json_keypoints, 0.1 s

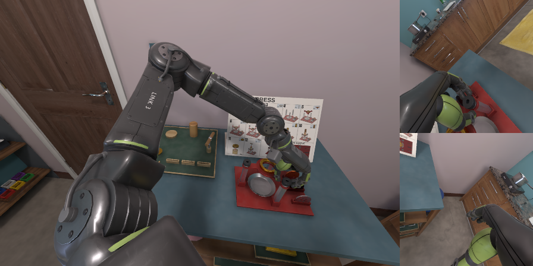R 423 -295 251, 0 0 -100, 100 0 0, 96, tips 15 -12 123, 21 106 124, 4 106 125, -13 107 122, -28 104 102. L 475 116 151, 0 0 -100, -52 86 0, 29, tips 14 -25 124, 24 -69 125, 6 -69 125, -10 -40 66, -21 -39 59. Base. Head 51 38. Camera 77 66 573, 50 61 -62, 77 -63 0
{"right": {"points": [422.8, -295.3, 370.9, 364.6, -295.2, 251.1, 480.6, -295.2, 250.8], "thumb": [15.0, -12.0, 123.1], "index": [21.1, 105.6, 124.2], "middle": [4.0, 106.3, 125.3], "ring": [-12.5, 106.7, 121.6], "little": [-28.1, 104.4, 102.2]}, "left": {"points": [474.8, 115.7, 270.7, 462.3, 137.2, 150.8, 487.7, 95.1, 150.6], "thumb": [14.4, -25.0, 123.9], "index": [23.9, -69.2, 125.2], "middle": [6.0, -69.3, 125.2], "ring": [-9.7, -40.4, 65.6], "little": [-21.4, -38.8, 59.3]}, "base": [0.0, 0.0, 0.000], "head": [0.886, 0.665]}

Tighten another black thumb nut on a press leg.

{"right": {"points": [422.8, -295.8, 371.0, 364.6, -295.5, 251.1, 480.6, -295.5, 250.9]}, "left": {"points": [474.6, 115.1, 270.7, 458.5, 134.1, 150.8, 490.7, 97.1, 150.6], "thumb": [14.5, -24.9, 123.9], "index": [23.8, -69.0, 125.1], "middle": [6.3, -68.7, 125.1], "ring": [-9.8, -40.4, 65.6], "little": [-21.2, -38.8, 59.4]}, "base": [0.1, 0.1, 0.000]}
